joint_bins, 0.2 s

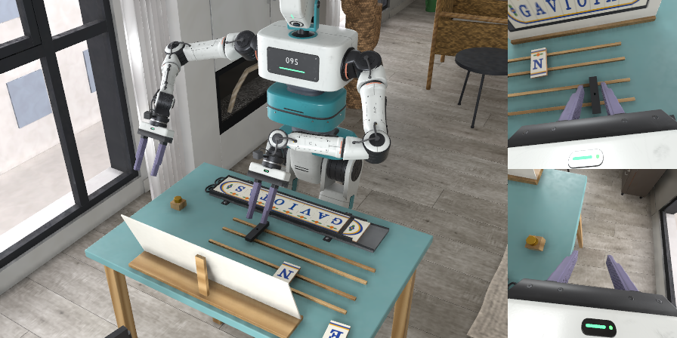R joints 41 76 -59 110 51 -51 43, 517 -401 78, 56 -1 -83, 0 -100 1, 70. L joints 57 29 -75 104 29 -82 71, 552 99 71, 56 0 -83, 0 -100 0, 42. Torso joints 399. Base. Camera 1783 928 1168, -71 -48 -52, -54 84 -4

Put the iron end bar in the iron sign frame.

128 128 128 128 128 128 128 140 125 128 127 127 126 132 127 83 128 128 128 128
